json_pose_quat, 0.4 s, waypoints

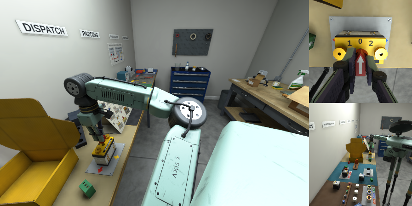R 627 -162 155, 0 0 -100, 58 -81 0, 14. Base. Camera 215 -68 525, 57 -65 -50, -75 -66 0
{"arm": {"position": [0.627, -0.162, 0.155], "rotation": [0.001, 0.953, 0.304, 0.000], "gripper": 0.014}, "base": [0.000, 0.000, 0.000]}

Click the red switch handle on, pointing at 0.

{"arm": {"position": [0.627, -0.162, 0.136], "rotation": [0.001, 0.952, 0.305, -0.001], "gripper": 0.006}}
